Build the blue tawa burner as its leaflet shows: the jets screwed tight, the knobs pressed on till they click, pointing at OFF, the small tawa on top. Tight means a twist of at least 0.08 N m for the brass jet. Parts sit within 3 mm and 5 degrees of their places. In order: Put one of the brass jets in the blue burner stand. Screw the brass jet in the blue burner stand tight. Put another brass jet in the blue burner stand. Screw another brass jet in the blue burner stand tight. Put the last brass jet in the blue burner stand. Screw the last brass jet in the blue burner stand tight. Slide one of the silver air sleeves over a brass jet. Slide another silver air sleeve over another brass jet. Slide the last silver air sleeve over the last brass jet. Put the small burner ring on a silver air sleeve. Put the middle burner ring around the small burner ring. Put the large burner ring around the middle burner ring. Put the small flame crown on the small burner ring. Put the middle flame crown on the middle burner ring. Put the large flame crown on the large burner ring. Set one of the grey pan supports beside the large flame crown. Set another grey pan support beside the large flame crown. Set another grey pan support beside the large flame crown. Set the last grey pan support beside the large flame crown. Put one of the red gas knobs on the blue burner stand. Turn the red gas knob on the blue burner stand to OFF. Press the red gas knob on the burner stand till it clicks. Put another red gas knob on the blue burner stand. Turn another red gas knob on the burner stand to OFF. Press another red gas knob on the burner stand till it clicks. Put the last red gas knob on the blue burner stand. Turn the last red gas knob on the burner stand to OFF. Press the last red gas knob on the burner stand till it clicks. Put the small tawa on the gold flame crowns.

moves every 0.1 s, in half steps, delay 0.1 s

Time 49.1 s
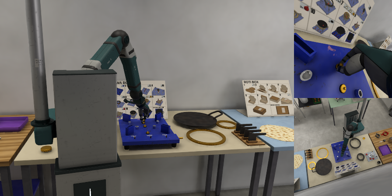C515 R496647650500600500554500584003t515533624i516558626m506545571e462515591

Rt501495500i499506500
Rt498496500i502504500
Rt492499500i507501500
Rt488504500i512497500
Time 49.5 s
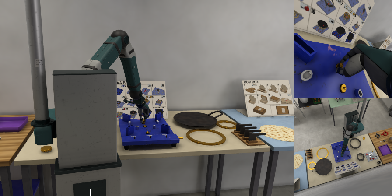C515 R496647650500600500554500584011t513528624i518563626m506545571e462515591

Rt488506500i511494500
Rt495508499i506493499
Rt504511499i498489498
Rt511514497i493485495
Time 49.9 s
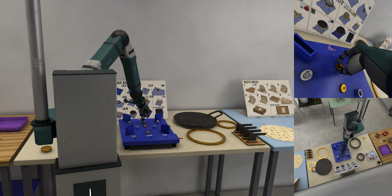C515 R496647650500600500554500584000t504537624i528555625m506545571e462515591

Rt512514497i493485495
Rt513509498i495490496
hold
Rt513510497i495490495
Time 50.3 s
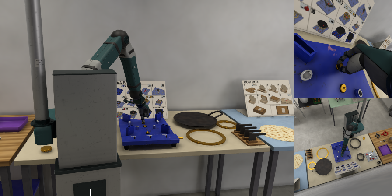C515 R496647650500600500554500584000t507537624i525553625m506545571e462515591

Rt513512496
Rt513513495i496488494
Rt512515494i497487494
hold
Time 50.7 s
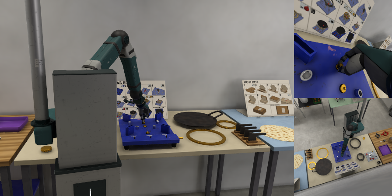C515 R496647650500600500554500584001t511534624i520557626m506545571e462515591

Ri499485494
Rt508517494
Rt501497500i497504500
Rt499494500i498506500
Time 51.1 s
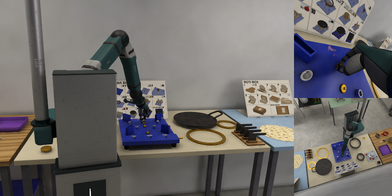C515 R496647650500600500554500584002t518534624i517558625m506545571e462515591

Rt497494500i499506500
Rt493497500i505503500
Rt489501500i510498500
Rt487505500i512495500
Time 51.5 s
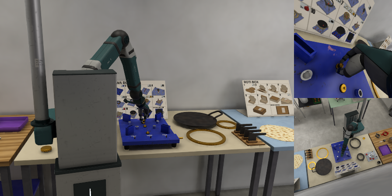C515 R496647650500600500554500584010t511529624i521563626m506545571e462515591

Rt491507500i508493500
Rt500510499i501491498
Rt509514498i495486496
Rt512515497i492484494
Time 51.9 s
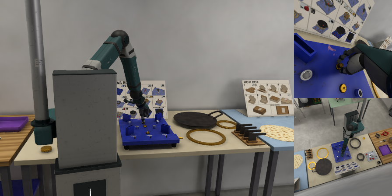C515 R496647650500600500554500584000t505538624i527553624m506545571e462515591

Rt513509499i494490497
Rt513509498
Rt513511497i497491496
Rt511513496i497490495
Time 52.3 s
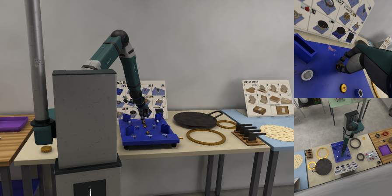C515 R495647650500600500554500584000t510535625i523554626m506545571e462515591

Rt510514494i497489494
Rt509515494i497488494
Ri497487494
Rt506516493
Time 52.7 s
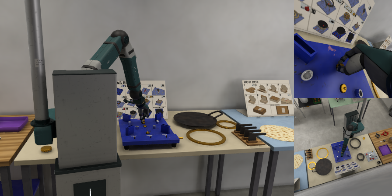C515 R495647650500600500554500584001t516534625i521556625m506545571e462515591

hold
Rt498497500i497504501
Rt496493500i497507500
Ri498507500
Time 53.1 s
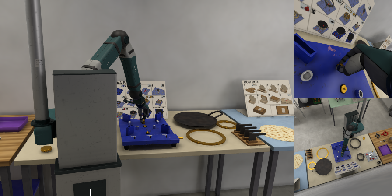C515 R495647650500600500554500584005t518532624i516560626m506545571e462515591

Rt494496500i502504500
Rt490500500i508500500
Rt487504500i511496500
Rt489506500i511494500
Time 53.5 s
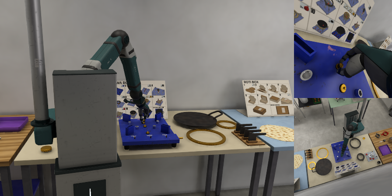C515 R496647650500600500554500584010t510529624i521563625m506545571e462515591

Rt496508500i504492499
Rt506512499i497488497
Rt512515498i493485495
Rt514509498
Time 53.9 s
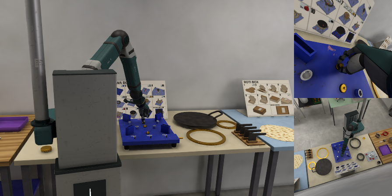C515 R496647650500600500554500584000t505538624i526553624m506545571e462515591

Rt513509498i495491496
hold
Rt512511496
Rt512513496i496489495
